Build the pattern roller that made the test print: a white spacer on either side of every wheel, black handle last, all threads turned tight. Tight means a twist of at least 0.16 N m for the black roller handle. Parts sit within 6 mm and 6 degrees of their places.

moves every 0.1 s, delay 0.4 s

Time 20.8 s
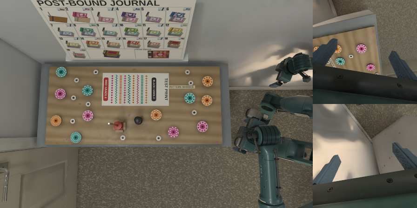C583 R654793325500600500459500409110e724766332 L586739251500600501459501409110e597694177

hold
B500501499
B498503497
B497507494
B495511491
B493515489
B491518486
B490521483
B489523480
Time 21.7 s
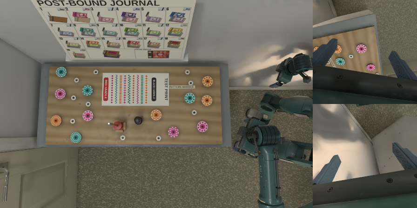C583 R655793323500600500457500410110e725766329 L586739250500600501458501409110e595694175

B488526478
B487529476
B486532474
B485534472
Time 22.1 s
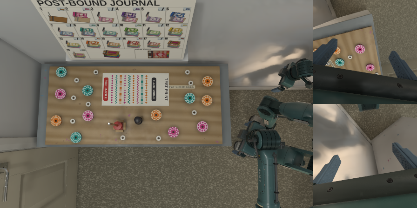C583 R658793316500600500454500411110e729766318 L586739246500600501454501411110e592694171

B484536470
B483538469
B483539468
B483539468
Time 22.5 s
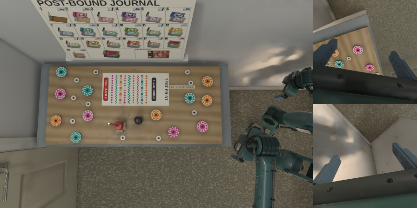C583 R663793304500600500446500416110e733766302 L585739240500600501447501415110e585694165

B482540467
B482541466
B482541466
B482540467
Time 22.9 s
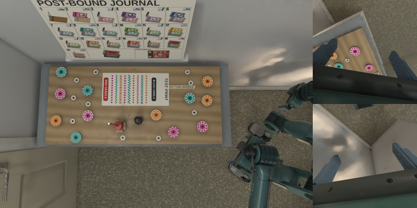C583 R667793289500600500439500421110e736766281 L583739233500600501439501421110e576694159

B482539468
B483539468
B483537469
B484536471
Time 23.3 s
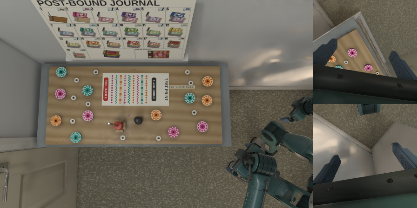C583 R670793274500600500431500427110e738766258 L581739226500600501432501427110e567694153

B485534472
B486531474
B487529476
B488526478
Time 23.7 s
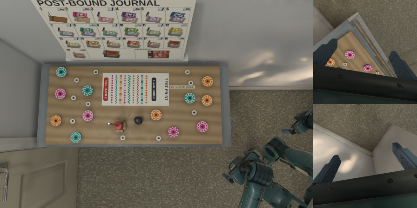C583 R671793261500600500426500433110e737766237 L579739220500600501426501433110e557694148

B489524480
B490520483
B492517486
B494514489
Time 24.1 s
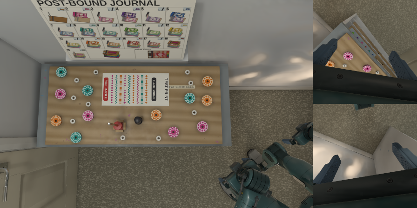C583 R671793247500600500420500440110e736766221 L576739215500600501421501439110e549694145

B495511491
B497507494
B498503497
B500501499
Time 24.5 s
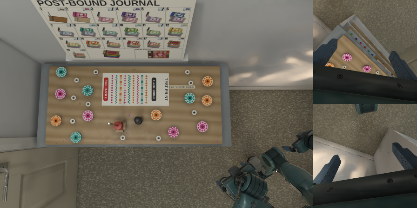C583 R671793241500600500418500443110e734766211 L574739212500600501418501442110e545694143

B500502499
B500505498
B500507497
B501509495
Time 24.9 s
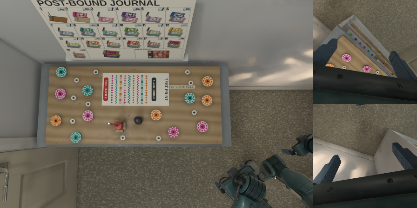C583 R670793239500600500417500444110e733766208 L573739211500600501417501444110e543694143

B501511494
B501514493
B501516493
B501517492
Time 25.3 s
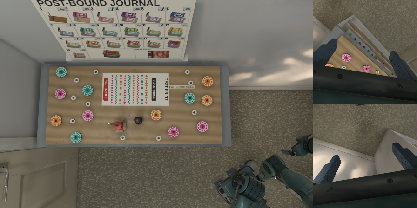C583 R669793238500600500417500445110e732766207 L572739211500600501417501444110e541694143

B501519490
B501521489
B502523488
B502525488
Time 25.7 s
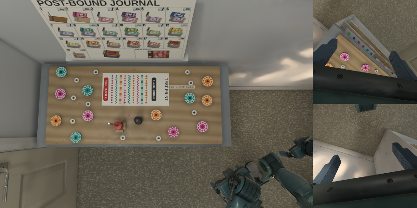C583 R665793234500600500415500447110e727766202 L567739210500600501416501446110e535694142

B502527487
B502528486
B502530485
B502531484
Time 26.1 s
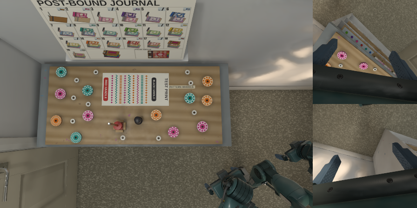C583 R660793231500600500414500449110e720766196 L562739209500600501414501449110e526694143

B502533483
B503534483
B503536482
B503536482
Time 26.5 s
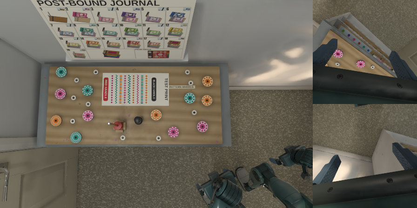C583 R651793224500600500411500453110e711766187 L552739208500600501412501453110e515694143

B503537481
B503538481
B503539480
B503540480
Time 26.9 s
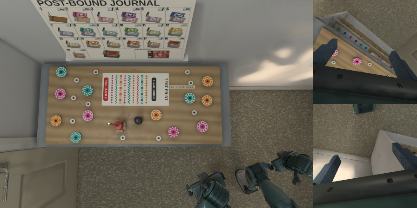C583 R643793219500600500409500458110e699766178 L543739207500600501410501457110e501694144

B503541480
B503541480
B503541479
B503542479
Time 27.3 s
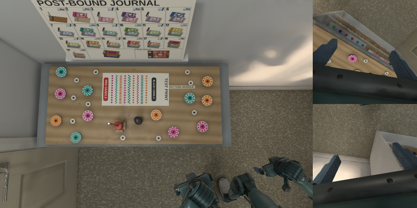C583 R633793213500600500407500463110e686766169 L532739206500600501407501462110e486694146

B504542479
B504542479
B503541479
B503541479
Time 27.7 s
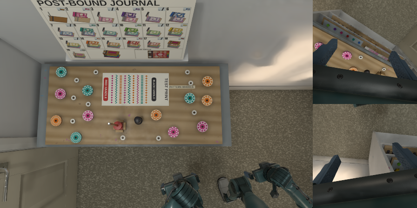C583 R621793207500600500405500469110e671766159 L520739207500600501405501468110e471694149

B503541479
B503541480
B503540480
B503539480
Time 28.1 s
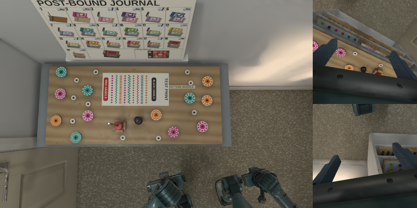C583 R608793202500600500403500475110e656766151 L508739208500600501403501474110e455694153

B503538480
B503538481
B503537482
B503536482
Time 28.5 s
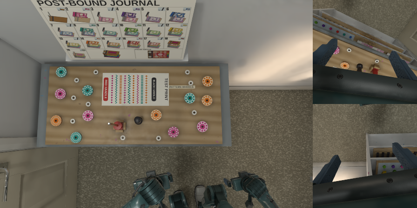C583 R594793197500600500402500481110e641766144 L494739209501600501402501480110e440694158

B503534483
B503533483
B502532484
B502530485
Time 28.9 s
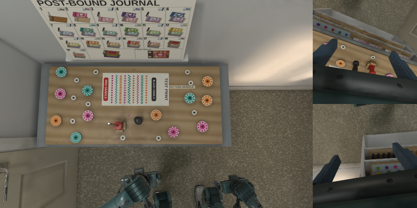C583 R583793193500600500401500487110e626766138 L484739212501600501401501486110e427694164

B502529486
B502527487
B502525487
B502523488
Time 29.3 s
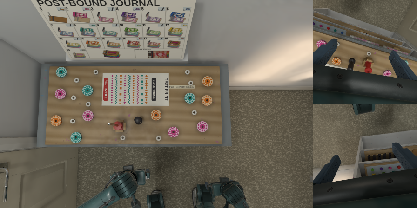C583 R573793191500600500400500491110e613766134 L475739214501600500400501491110e415694169

B501522489
B501520490
B501518491
B501516492
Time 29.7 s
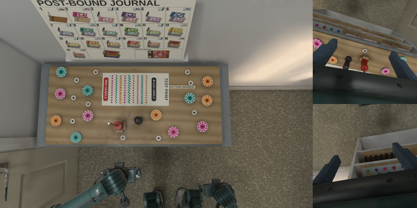C583 R566793190500600500400500495110e603766131 L468739216501600500400501494110e407694173

B501514493
B501511494
B501509495
B501507497
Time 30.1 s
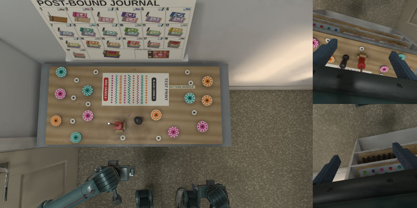C583 R559793189500600500400500498110e596766129 L462739218501600500400501497110e400694177

B500505498
B500503499
hold
hold
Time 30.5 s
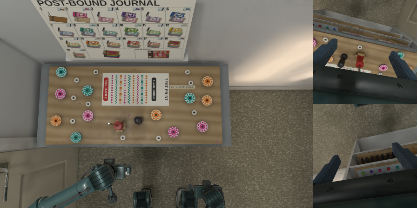C583 R556793189500600500400500499110e592766128 L460739219501600500400501499110e397694179

R501496505502492499460 L496500501501505501460
R502492510504482497460e517495516 L491499502501510503460
R502487516506473496460 L484499503502517506460
R503485520507467495467 L479499504503523508460
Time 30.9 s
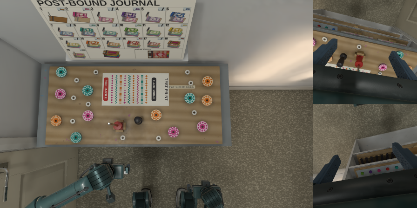C583 R555793188500600500400500499110e591766128 L459739219501600500400501499110e396694179

R503483522508464495500 L476499505503526509460
R502483522508463494500 L476499505503527509460
R502483521508463494500 L476499505503527509465
R502482521509463495500 L476498505503527510500
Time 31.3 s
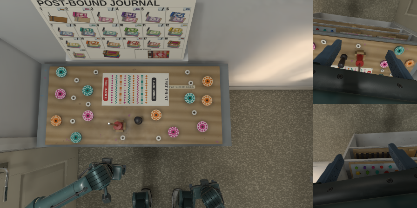C583 R556788195504600509407507464082e599763137 L453739220493600504403493522081e395693177

R501482521509464495500 L477498505502527511500
R501482521508464494500 L477498505501526511500
R501481520509464493500 L476498506501526511500
R501481519509464493500 L476498506501526511500
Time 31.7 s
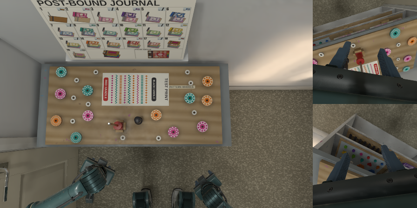C583 R556782203504598522434519427067e609756147 L444739222485598512417481553049e391692172

R500480518509464492500 L477498505501526512500
R501479517510464491500 L477498505500526512500
R501479515510465490500 L477498506499526513500
R501479514511465489500 L477498506499526513500
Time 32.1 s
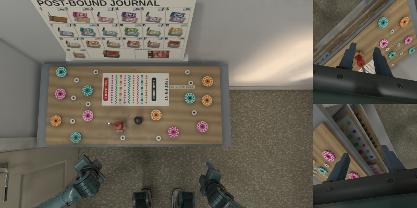C583 R557774211497594535482534408067e619748154 L434738224475594522447468579037e388692166

R501478514511465489500 L477498505499526513500
R501477512511466488500 L477498505499525514500
R501476511512467486500 L478498505499525515500
R501476510512467485500 L478498506498524515500
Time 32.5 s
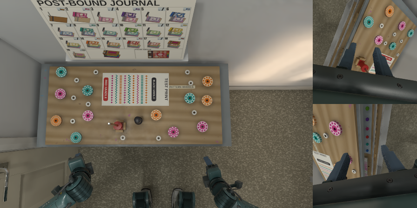C583 R557764219488588546541547422067e627738158 L423737227468589533492462592037e385691159

R501476509513467485500 L478498505498524515500
R501475508513468485500 L477498505498524515500
R501475506514469484500 L478497505498524516500
R501475505515469483500 L478497506498523517500
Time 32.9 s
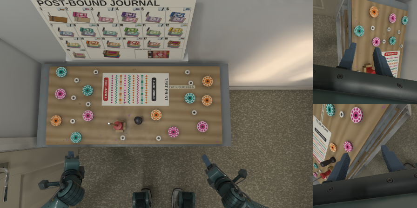C583 R557755224480582553580545461067e633728160 L413736229464582544533467588037e382691150

R501474504516469483500 L479498506498523517500
R501474504516470484500 L480498505498522516500
R501478503514475487500 L484498503499517513500
R501484502510482490500 L489499502499512509500
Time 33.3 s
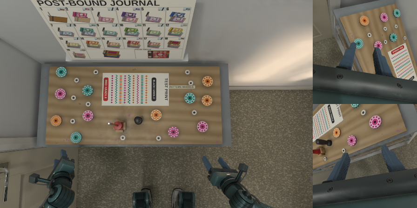C583 R557746226474577558595530504067e638718160 L405735231463576553564480574037e380691141

R501491501506490495500 L494499502
L498500501500502501500
hold
hold
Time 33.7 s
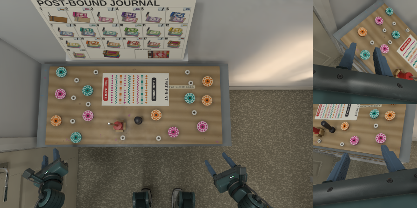C583 R558736227465570562589504545067e642711157 L397734232463570562584497554037e379691134

B501500500
B509500500
B524500501
B540500502
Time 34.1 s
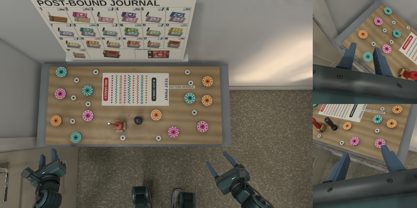C583 R558734228464569562586500550067e642710156 L396734233464569563586500550037e379691133

B550500502
B553500502
B548500502
B536500501
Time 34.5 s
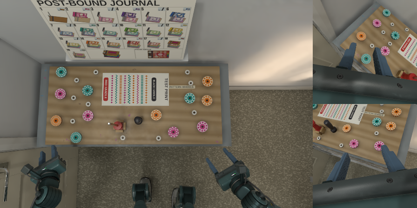C583 R557734239463569562586500551067e642710165 L396734244464569563586499551037e379691142

L500499499 B519500501
hold
hold
hold
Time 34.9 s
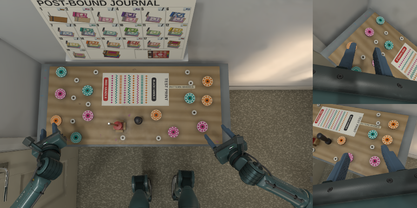C583 R557735257463569562586500551067e642710186 L395734261463569562586500551037e379691161

hold
hold
hold
hold
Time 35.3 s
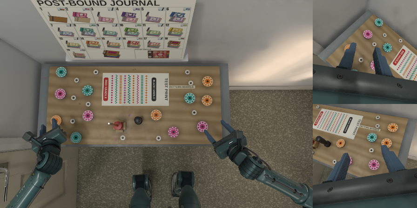C583 R556734258463569562586500551067e642710187 L395734261463569562586499551037e379691162

R500502500 L500502500
R500506500e500506500 L500506500e500506500
R500512500e500513500 L500513500e500513500
R500518500e500519500 L500519500e500519500
R500523500e500521499 L500523500e500521500
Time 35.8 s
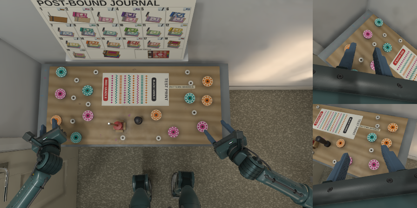C583 R557735258463569562586500551067e642710187 L395734262463569562586499551037e379691162

R500527500e500522499 L500526500e500522501
R500525500e500522499 L500524500e500521500
R500521500e500521500 L500521500e500520500
R500518500e500520500 L500518500e500520500
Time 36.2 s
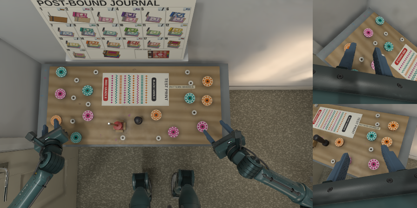C583 R556742258463569562586500551067e642717187 L395742262463569562586499551037e379698162

R500519500e500520500 L500520500e500520500
R500519500e500520500 L500519500e500520500
R500520500e500520500 L500520500e500520500
R500521500e500520500 L500521500e500520500
